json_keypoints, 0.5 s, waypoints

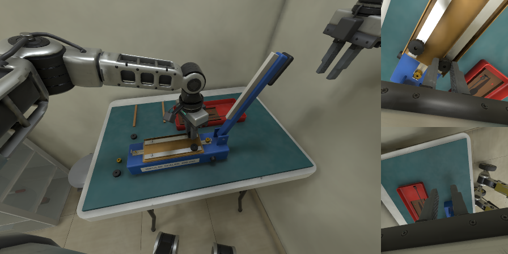R 532 -284 323, 0 0 -100, -94 -34 0, 24. L 447 63 110, 0 0 -100, 73 68 0, 22. Base. Head 9 47. Camera 119 13 497, 67 11 -73, 16 -99 0
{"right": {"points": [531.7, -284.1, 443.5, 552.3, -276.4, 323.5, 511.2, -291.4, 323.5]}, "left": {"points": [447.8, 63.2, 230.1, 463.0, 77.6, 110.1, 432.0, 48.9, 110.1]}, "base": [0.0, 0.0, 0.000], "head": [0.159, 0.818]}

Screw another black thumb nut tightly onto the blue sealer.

{"right": {"points": [531.4, -283.3, 443.3, 552.6, -276.0, 323.4, 511.5, -291.0, 323.2]}, "left": {"points": [447.3, 63.6, 230.8, 465.9, 82.4, 110.8, 428.0, 44.9, 110.9]}, "base": [-0.3, -0.1, -0.001], "head": [0.157, 0.816]}
